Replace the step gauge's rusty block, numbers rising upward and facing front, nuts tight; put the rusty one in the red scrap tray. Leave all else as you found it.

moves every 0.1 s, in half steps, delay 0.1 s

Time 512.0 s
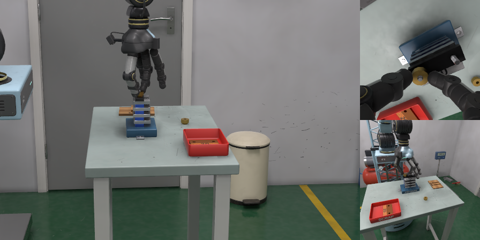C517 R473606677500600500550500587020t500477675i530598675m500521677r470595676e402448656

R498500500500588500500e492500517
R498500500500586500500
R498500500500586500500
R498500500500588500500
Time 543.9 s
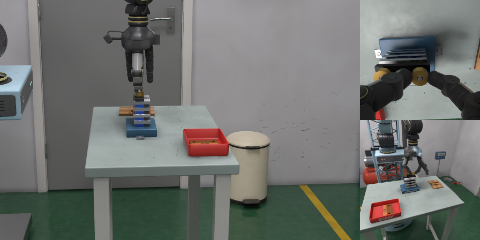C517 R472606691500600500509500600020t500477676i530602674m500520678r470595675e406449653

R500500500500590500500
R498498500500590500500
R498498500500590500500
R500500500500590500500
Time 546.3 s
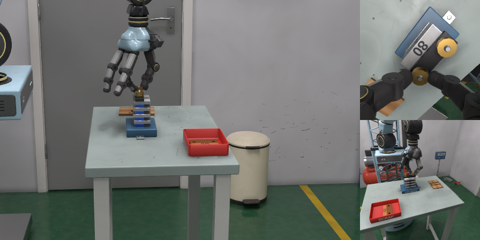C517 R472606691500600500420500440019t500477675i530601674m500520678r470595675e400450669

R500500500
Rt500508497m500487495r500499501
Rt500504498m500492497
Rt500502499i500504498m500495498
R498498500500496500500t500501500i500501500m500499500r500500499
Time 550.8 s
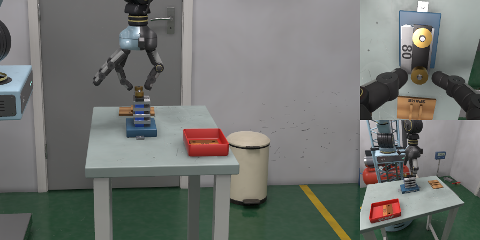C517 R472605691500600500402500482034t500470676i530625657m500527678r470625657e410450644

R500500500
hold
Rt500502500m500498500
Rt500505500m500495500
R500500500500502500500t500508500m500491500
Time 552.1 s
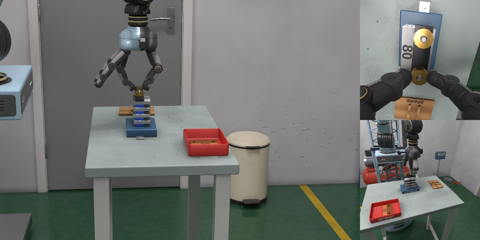C517 R472606691500600500401500490020t500477675i530619662m500519677r470619661e410450645

R500498500500592500500i500492506m500485495r500492505
R500498500500592500500i500492505r500492505
R500500500500590500500i500492505r500492505
R500500500500590500500i500492505r500492505
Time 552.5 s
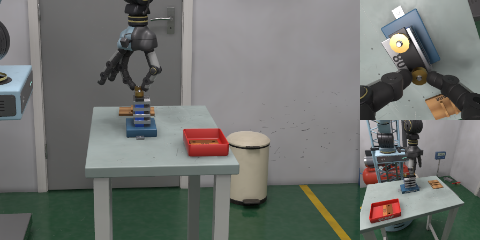C517 R472606691500600500413500550019t500477675i530610668m500519678r470610667e408450648

R500500498500590500500i500492505r500493504
R500500498500590500500i500492504r500492504
R500500498500590500500i500494503r500493504
R500500498500590500500
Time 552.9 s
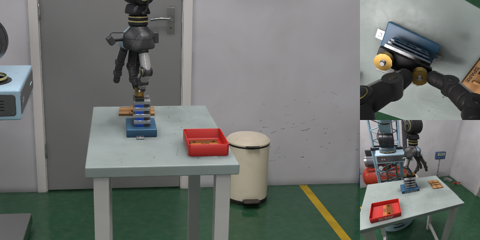C517 R472606691500600500462500593019t500477675i530601674m500519678r470601673e407449652

R498500498500590500500i500496502r500495503
R498500500500590500500
R498500498500590500500
R498500498500590500500
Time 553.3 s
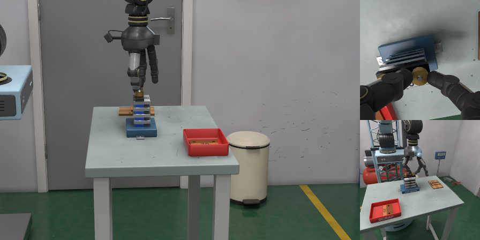C517 R472606691500600500527500596019t500478675i530596676m500520678r470595676e405449654

R498500498500590500500
R498500498500590500500
R498500498500590500500
R498500498500590500500
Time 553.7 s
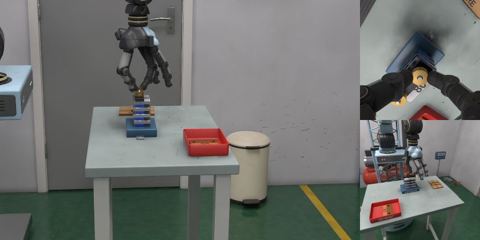C517 R472606691500600500581500559019t500478675i530595677m500520678r470594677e404449657

R498500500500590500500
R498500500500590500500
R498500498500590500500
R498500498500590500500
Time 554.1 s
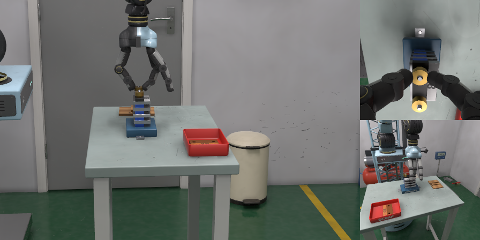C517 R472606691500600500600500497019t500478675i530595677m500520678r470594677e403449660

R498500500500590500500
R498500500500590500500
R498500500500590500500
R498500500500590500500
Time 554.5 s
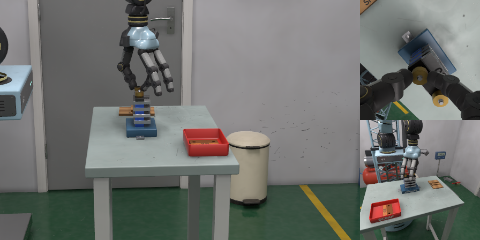C517 R472606691500600500577500436019t500478675i530595677m500520678r470594677e402449662

R498500500500592500500
R498500500500592500500
R498500500500590500500
R498500500500590500500
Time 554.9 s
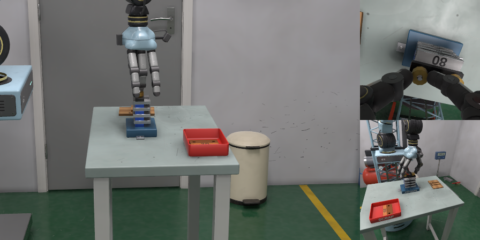C517 R472606691500600500520500402019t500478675i530595677m500520678r470594677e401449665

R498500500500590500500
R498500500500590500500
R498500500500590500500
R500500500500590500500
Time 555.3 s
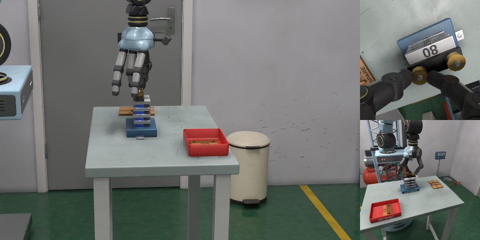C517 R472606691500600500456500410018t500478675i530595677m500519678r470594677e400449667

R500500500500584500500
R500500500500554500500
hold
hold
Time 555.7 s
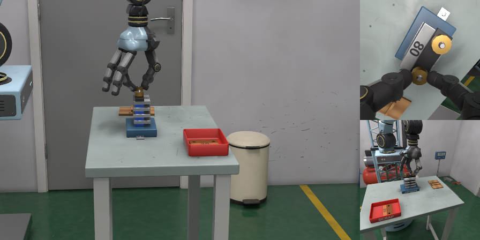C517 R472606691500600500415500447018t500477675i530595677m500519678r470594677e399450670

hold
R500500500500498500500t500505499m500492497
R500500500500494500500t500499500m500499500
R500500500500480500500m500501500
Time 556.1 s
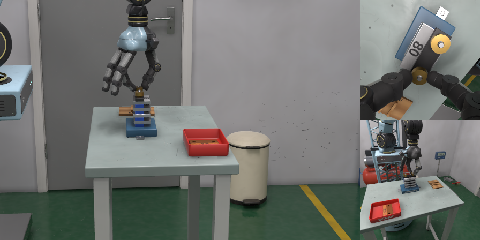C517 R472606691500600500415500447019t500477675i530595677m500520678r470594677e399450670

R500500500500462500500
R500500500500440500500t500499500m500501500
R500498500500420500500
R498498500500410500500t500495500i500502499m500504500r500502499
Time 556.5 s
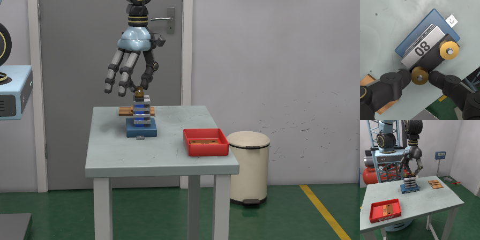C517 R472606691500600500437500422024t500475676i530595677m500522678r470594677e399449669

R500498500500410500500t500493500i500516491m500507499r500516492
R500498500500410500500t500495500i500519489m500506499r500523487
R500498500500410500500t500498500i500519488m500503500r500522486
R500500498500410500500i500516489r500515488
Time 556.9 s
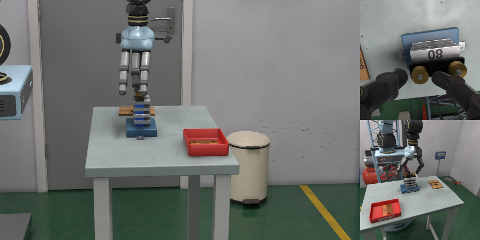C517 R472605691500600500499500400035t500470676i530609669m500528678r470611668e400449666

R500500498500410500500i500512491r500509492
R500500500500410500500i500508493r500509492
R498498500500412500500r500509492
R500500500500414500500i500503497r500505496
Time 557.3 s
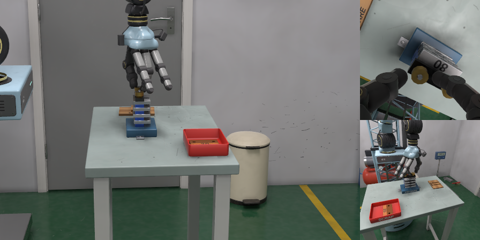C517 R472605691501600500561500420035t500470676i530621660m500528678r470620661e401449663

R500500500500414500500r500504496
R500500500500414500500i500505496r500502498
R500500500500414500500i500505496
R500500500500412500500
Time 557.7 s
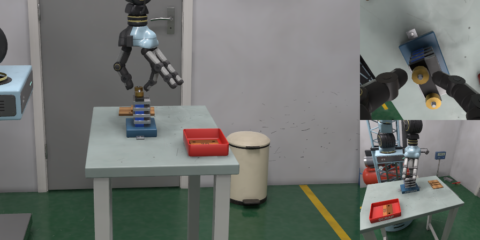C517 R472605691501600500596499472035t500470676i530622659m500528678r470624657e402449661

R500500500500412500500i500501499
R500498498500414500500i500501499
R500498498500414500500
R500500500498414500500i500502498
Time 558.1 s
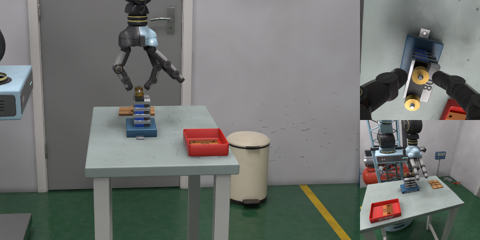C517 R472605691500600501594499535035t500470676i530623659m500528678r470625657e403449658

R500500500498412500500
R500500500500410502500
R500500498500410502500
R500500500500410500500i500503497
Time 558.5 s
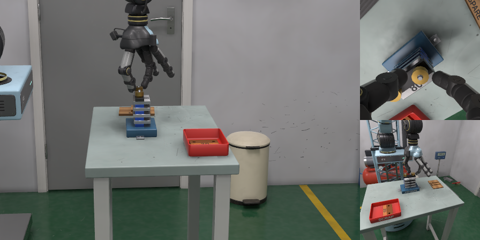C517 R472605691500600500553500585035t500470676i530623659m500528678r470625657e404449656

R500500500500410500500
R500500500500410500500
R500500500500410500500
R498500500500410500500
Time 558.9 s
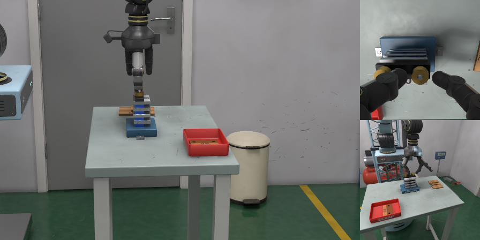C517 R472605691500600500489500599035t500470676i530622659m500528678r470625657e405449653

R500500500500410500500
R500500500500410500500
R500500500500410500500
R500500500500410500500
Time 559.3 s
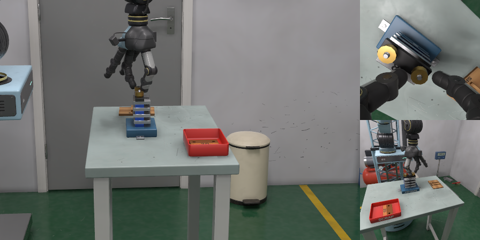C517 R472605691500600500430500572035t500470676i530622659m500528678r470625657e407449650

R500500500500410500500
R500500500500410500500
R500500498500410500500
R500502498500408500500
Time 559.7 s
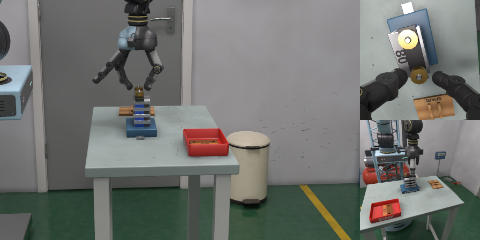C517 R472605691500600500401500513035t500470676i530622659m500528678r470625657e408450647

R500502500500430500500
R500500502500468500500
R500500502
hold
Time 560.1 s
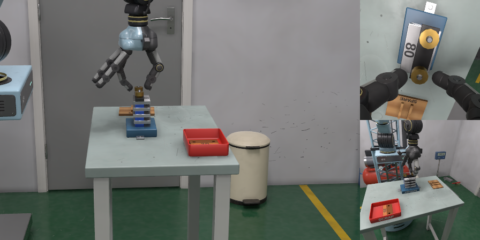C517 R472606691500600500404500473035t500470676i530622659m500528678r470625657e410451644

R500500498500500500500i500502498m500499500
Rt500503500m500496500
R498500500500502500500t500507500m500492500
R498500500500504500500t500510500i500503497m500490500
R500500500500504500500t500506500m500495500
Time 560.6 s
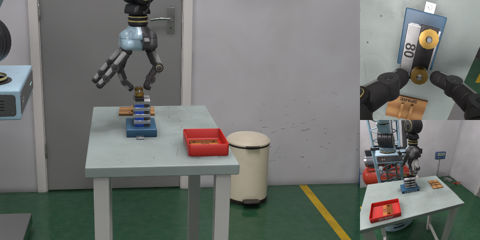C517 R472606691500600500403500474026t500473676i530621660m500523678r470625657e410451644

R500500500500506500500t500500501
R500500500500508500500t500503498i500502498m500493497r500498502
R500500500500516500500t500507497i500499501m500487495r500493506
R500500500500524500500t500510496i500495504m500483493
